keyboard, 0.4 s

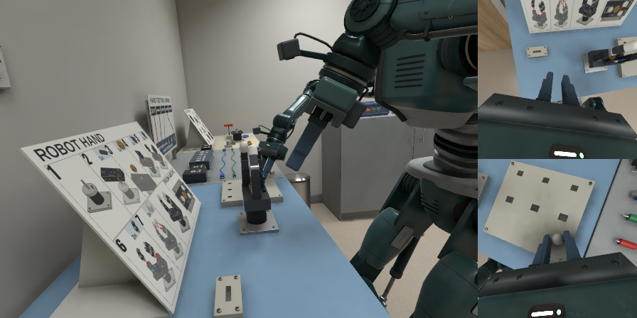R 56 265 882, -47 82 -32, -57 0 82, 25. L 80 96 387, -48 86 16, 30 0 95, 18. Base. Camera 301, -2 22 97, 100 8 0

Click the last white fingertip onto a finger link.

R> r3 x25
